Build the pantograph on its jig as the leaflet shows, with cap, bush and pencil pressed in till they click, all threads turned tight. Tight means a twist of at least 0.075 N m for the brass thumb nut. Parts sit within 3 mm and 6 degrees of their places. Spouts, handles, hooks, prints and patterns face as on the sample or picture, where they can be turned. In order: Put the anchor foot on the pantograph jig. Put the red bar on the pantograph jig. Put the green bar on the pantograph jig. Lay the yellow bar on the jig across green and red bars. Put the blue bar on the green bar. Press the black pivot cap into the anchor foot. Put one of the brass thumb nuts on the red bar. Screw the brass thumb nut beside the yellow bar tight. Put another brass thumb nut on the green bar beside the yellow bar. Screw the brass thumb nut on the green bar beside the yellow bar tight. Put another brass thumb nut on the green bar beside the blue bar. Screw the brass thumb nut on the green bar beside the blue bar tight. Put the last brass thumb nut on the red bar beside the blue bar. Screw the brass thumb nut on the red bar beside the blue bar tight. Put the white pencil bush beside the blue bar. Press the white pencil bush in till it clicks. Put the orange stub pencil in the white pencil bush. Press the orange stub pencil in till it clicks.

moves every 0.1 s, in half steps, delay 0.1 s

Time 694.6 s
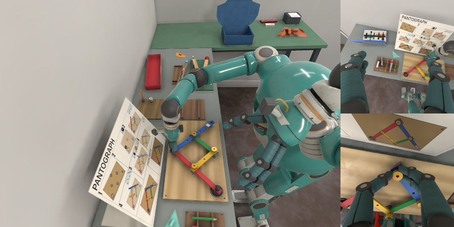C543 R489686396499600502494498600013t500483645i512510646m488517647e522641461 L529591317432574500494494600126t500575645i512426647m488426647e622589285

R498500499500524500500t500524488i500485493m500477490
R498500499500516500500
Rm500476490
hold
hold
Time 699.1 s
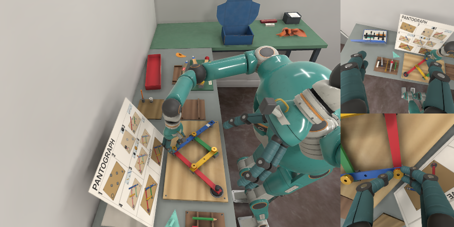C543 R491686396499600502408500461015t500483645i512514646m488518647e521636463 L529591317432574500494494600126t500575645i512426647m488426647e622589285

R497500501502618501500m500491497
R498502499502618501500t500506498
R497502498502618501500m500494498
R497502501500616500500t500507498m500492498e501506498
R499502502499602502500t500508497m500491497
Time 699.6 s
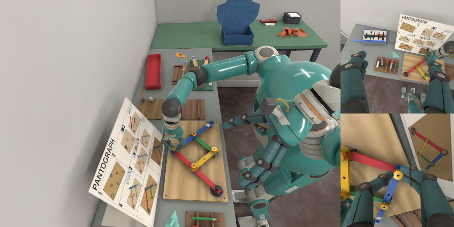C543 R490686396500600502423498564015t500484645i512514646m488517647e522639462 L529591317432574500494494600126t500575645i512426647m488426647e622589285

R497500501501582503500t500507498
R497500501500548500500t500506498i500499500m500493498
R500500500501518498500t500508497m500492497
Rt500508497i500499500m500490497
Rt500509497
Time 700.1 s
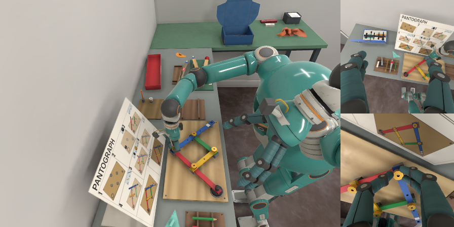C543 R490686396499600502462498593014t500484645i512513646m488518647e522639461 L529591317432574500494494600126t500575645i512426647m488426647e622589285

Rt500506498m500492498
Rt500502499m500497499
Rt500499500i500501500m500501500
Rt500498500i500503500m500502500
Rt500497500i500504500m500503500
hold
Ri500502500m500501500
hold
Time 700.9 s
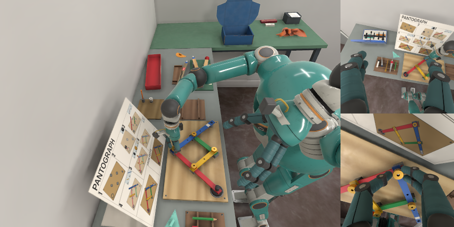C543 R490686396499600502462498593022t500480645i512517646m488521647e522639461 L529591317432574500494494600126t500575645i512426647m488426647e622589285

Rt500504500i500497500m500494499
Ri500496500m500493499
Rt500505500
Rt500504499
Rt500513494i500491496m500490496
Rt500522489i500484493m500482493
R500502500500504500500t500524488i500482492m500480491
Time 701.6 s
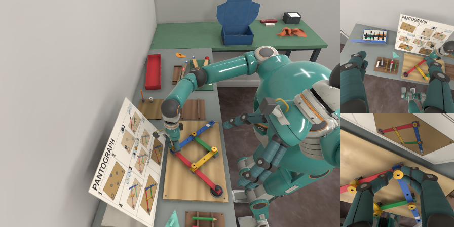C543 R490686396499600502462498593015t500484645i512515646m488517647e522639461 L529591317432574500494494600126t500575645i512426647m488426647e622589285

R500502500500516500500m500479491
R500502500500530500500i500486494m500478491
R500504500500542500500i500487495
R502504501500548500500i500489495
R502502501500544500500i500491496m500476490
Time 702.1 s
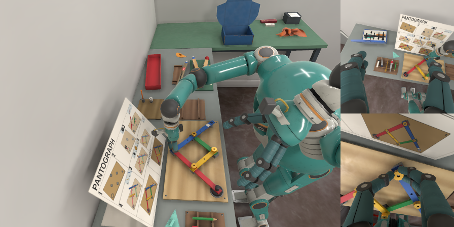C543 R489686396499600502486498599010t500485644i512508644m488518647e522641461 L529591317432574500494494600126t500575645i512426647m488426647e622589285

R503504499500534500500
R504504501500524500500t500522489i500496499m500474489
R504504501500516500500
Ri500499501m500473488
R504504501501504498500
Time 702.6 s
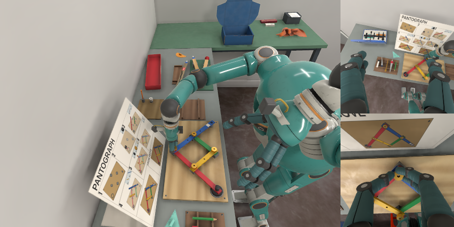C543 R489686396499600502509498600009t500486644i512504642m488519647e522641461 L529591317432574500494494600126t500575645i512426647m488426647e622589285

hold
R504506501
Rt500517492i500501500m500479491
Rt500506498i500501500m500493498
Rt500499500m500501500
Rt500498500i500502501m500501500
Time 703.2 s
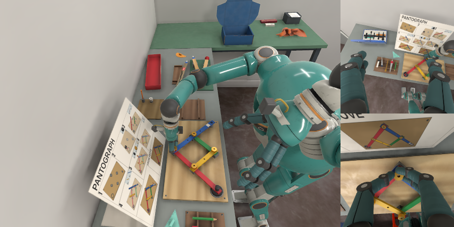C543 R489686395499600502510498599010t500485644i512504642m488521648e522641460 L529591317432574500494494600126t500575645i512426647m488426647e622589285

Rt500497500i500504501m500502500
Rt500497500i500506501m500504500
Rt500494500i500517504m500504499
Rt500494500i500522505m500500499
Rt500497501i500525507
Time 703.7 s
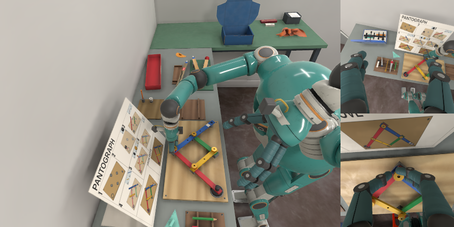C543 R489686395499600502510498599021t500478645i512508641m488524647e522641460 L529591317432574500494494600126t500575645i512426647m488426647e622589285

Ri500526507
Ri500508502
Ri500497500
Ri500493499
hold
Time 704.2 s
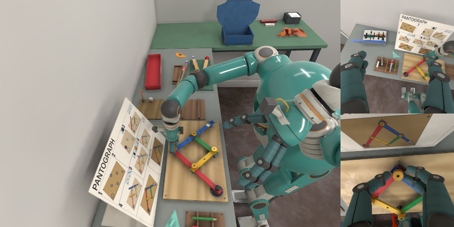C543 R490686396499600502510498599030t500477645i512525647m488523647e522642460 L529591317432574500494494600126t500575645i512426647m488426647e622589285

hold
R500498500500474500500e497490505
R500496500500450500500i500499500 Le505498503
R500496500498440499500
R503498499498442499500t500504500i500496500m500495500
